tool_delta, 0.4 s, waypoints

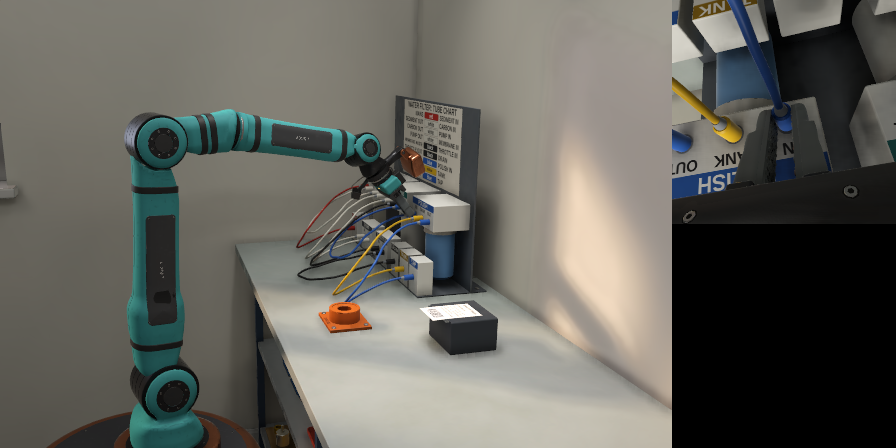R 200 421 1890, 60 79 16, -27 0 96, 14. Camera 623, 0 24 97, 100 0 0

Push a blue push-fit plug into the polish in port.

R494500505500499500486
